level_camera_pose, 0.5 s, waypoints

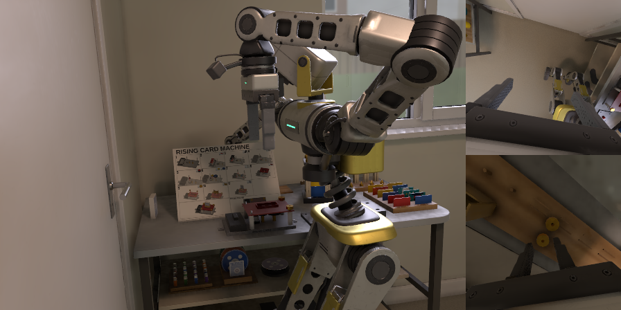R -15 485 1743, 0 100 0, 54 0 84, 38. L 48 114 745, 0 100 0, -16 0 99, 110. Base. Camera 1293, -1 19 98, 100 6 0
R496621686500600500554500584038 L512529436500600500484500599110 B500500500

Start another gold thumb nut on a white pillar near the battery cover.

R496627686500600500553500585038 L512528436 B499500500
